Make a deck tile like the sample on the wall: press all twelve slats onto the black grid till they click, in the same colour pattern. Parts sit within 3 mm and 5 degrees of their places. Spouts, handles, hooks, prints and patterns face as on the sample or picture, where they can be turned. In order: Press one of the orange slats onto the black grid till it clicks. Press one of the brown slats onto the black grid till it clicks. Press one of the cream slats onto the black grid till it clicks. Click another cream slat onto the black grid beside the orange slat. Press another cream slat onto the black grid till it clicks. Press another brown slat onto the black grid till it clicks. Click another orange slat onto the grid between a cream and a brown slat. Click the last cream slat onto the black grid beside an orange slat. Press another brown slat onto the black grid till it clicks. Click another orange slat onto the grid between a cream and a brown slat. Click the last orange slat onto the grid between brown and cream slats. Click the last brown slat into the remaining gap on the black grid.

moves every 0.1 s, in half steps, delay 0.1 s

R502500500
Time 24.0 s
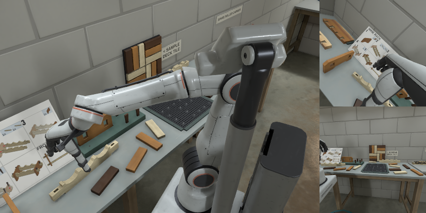C538 R420677402499600500412499548137t521485675i530648677m506649678r482650673l460647646e553596399

R502504500
R502514502e500516500
R502528502e500532500
R502542500e500540500
R500550500e498540500
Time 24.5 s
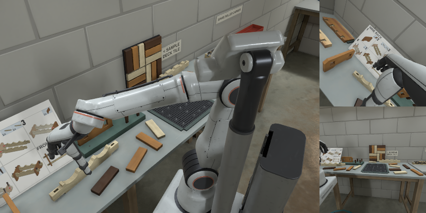C538 R420682402499600500412499548137t521485675i530648677m506649678r482650673l460647646e553600399

R500548502e498542500
R502544502e500542500
R502538500e502540500
R502536500e500540500
R500536502e500540500
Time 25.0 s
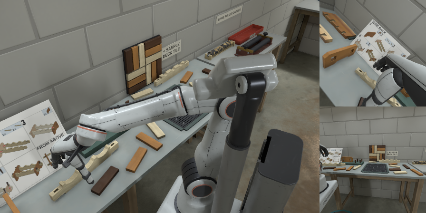C538 R420695402499600500412499548137t521484675i530648677m506649678r482650673l460647646e553611399

R502538502e500540500
R502538500e500540500
R502536500e502540500
R500528500e502540500
R500514502e502528500
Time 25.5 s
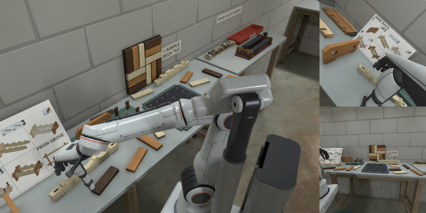C538 R420706402499600500412499548137t521484675i530648677m506649678r482650673l460647646e553624399

hold
hold
R502500500
hold
hold
B499497500
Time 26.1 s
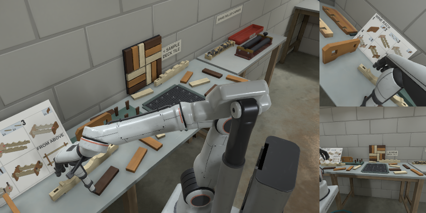C538 R420706402499600500412499548137t521484675i530648677m506649678r482650673l460647646e553625399

B495490500
B490480500
B485469500
B481461500
B478454500
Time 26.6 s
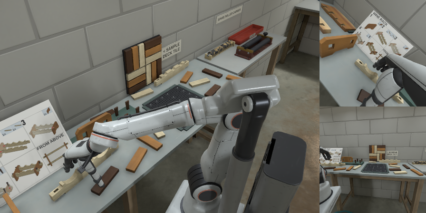C538 R429706409500600500412499548137t521484675i530648677m506649678r482650673l460647646e561625404

B475448500
B473443500
B472443500
B472442500
B473443500
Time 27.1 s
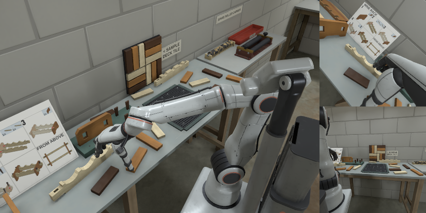C538 R459706431499600500412499548137t521484675i530648677m506649678r482650673l460647646e593625427

B474447500
B477452500
B480458500
B484466500
B487474500
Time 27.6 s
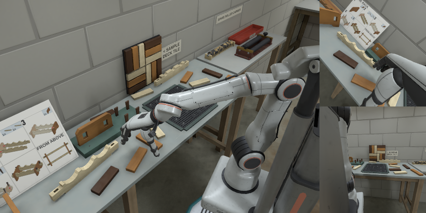C538 R482706447499600500412499548137t521484675i530648677m506649678r482650673l460647646e615626444

B492485500
hold
hold
hold
hold
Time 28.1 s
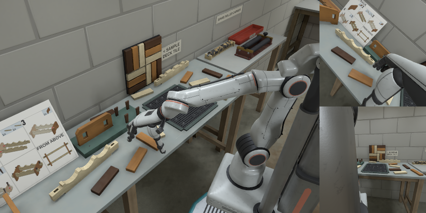C538 R485706449499600500412499548137t521484675i530648677m506649678r482650673l460647646e619626446

hold
hold
Ri498500500m500488500r500497501
Ri496500500m500457491r500465500l501486506
Ri493500499m501425462r501423476l505444506
Ri494500499m503431441r503418439l510413476
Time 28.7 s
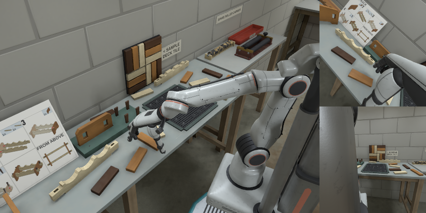C538 R485706449499600500412499548119t521485675i526648677m503601666r482609671l462626654e619625446

Rm506461441r503446429l508429440
Rm504488469r503484452l504466438
Rm500497487r501498482l501497463
Rm500499495r501500495l501500491
R500498502t500502501i499491502m499500496r500501494l501501495
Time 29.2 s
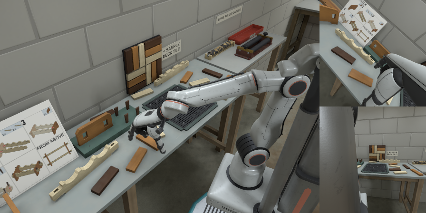C538 R485706449499600500412499548100t521484675i522648676m509562607r486556599l470555588e619625446

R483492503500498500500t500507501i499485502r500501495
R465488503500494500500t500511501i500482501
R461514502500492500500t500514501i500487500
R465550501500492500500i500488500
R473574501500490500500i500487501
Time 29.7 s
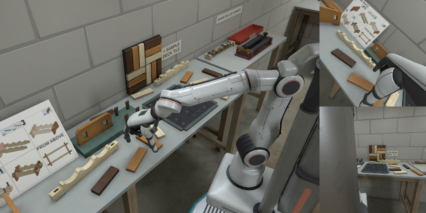C538 R477710450500600500410500543073t522500678i521626678m509562606r486557594l470555585e610624445

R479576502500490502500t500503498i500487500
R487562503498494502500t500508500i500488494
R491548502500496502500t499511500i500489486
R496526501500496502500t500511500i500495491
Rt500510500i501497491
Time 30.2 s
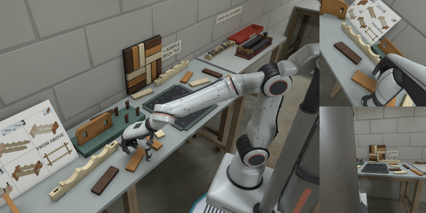C538 R473725450501600500407501537053t521510677i522606668m509562606r486557594l470555585e602624445

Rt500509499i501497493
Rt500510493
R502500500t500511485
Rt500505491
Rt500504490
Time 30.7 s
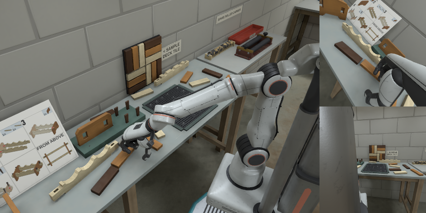C538 R473725450500600500407500537034t522527665i523603660m509562606r486557594l470555585e602624445

Rt500502499i500499500
Rt500503501i501497499m500500499r500500499l500500499
R497486504504498499500t500500505i500499504
R495474505511496496500t503495508i499507513
R493476503520492494500t500490510i498513517m500500501r500500501l500500501
R491486502528488492500t499492508i499508511
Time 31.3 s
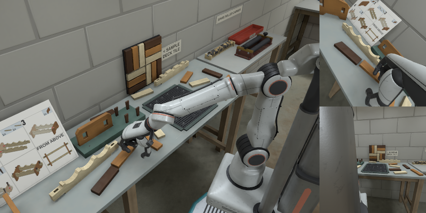C538 R473722451501600504406500535034t522528668i522604666m509562605r486557593l470555584e602624445

R491492504533488490500t501496504i500505505
R491494504533488490500
R491496504532486492500t502498501i500502501
R491500504534486493500
R491504506534488495500t497498500
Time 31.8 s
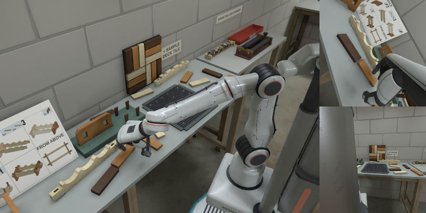C538 R470720453507594533403499524048t524520676i521615678m509562606r486557594l469555585e595624444

R491506506534488495500
R493508507534486495500t498500500
R495508505531488496500
R497504504521492498500
hold
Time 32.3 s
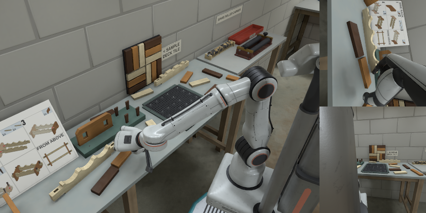C538 R467721456506579561401498512050t521518676i521615678m509562606r486557594l469555585e588625441

hold
hold
hold
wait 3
R504498503
hold
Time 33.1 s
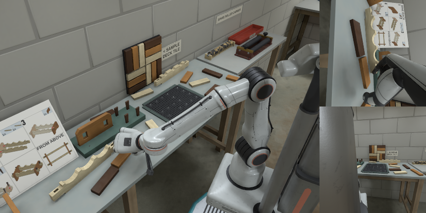C538 R467721456506576564401498511050t521518676i521615678m509562606r486557594l469555585e587625441

hold
hold
R491508504
R480516506
R483524505
R489524502
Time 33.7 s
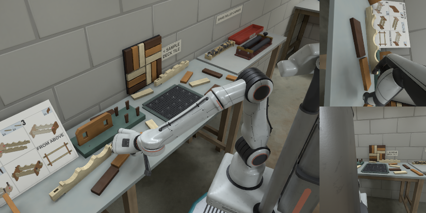C538 R464724457506577564401499511049t521518676i521615678m509562606r486557594l469555585e583626440

R498524502
R502518502
R509508498
R518502492
R526500485
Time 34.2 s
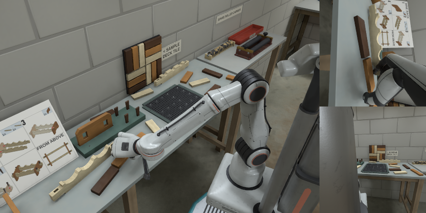C538 R464728456506577564401498511050t521518676i521615678m509562606r486557594l469555585e581627439

R532498484
R534496483
R537498481
R530498484
R523498486
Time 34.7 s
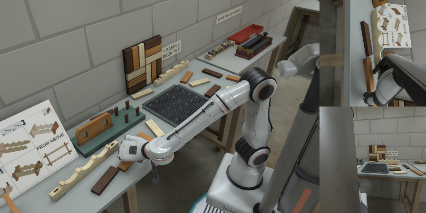C538 R473728451505576564401498510050t521518676i521615678m509562606r486557594l469555585e588625440

R511484494496502499500
R502472498492506500500
R495472503484510501500
R493480505475514503500
R493486507471516504500
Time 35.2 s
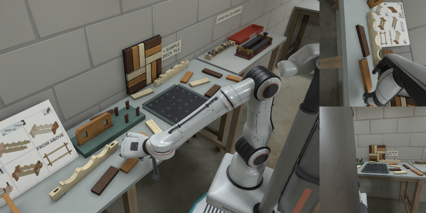C538 R474724450508582557401498516050t522518676i521615678m509562606r486557594l469555585e591625441

R493488505470516506500
R493488505472516506500
R493490505472516508500t500502500i500497499
R493496505472516508500t500506494i500492488
R493502505472516508500t501511485i501492488
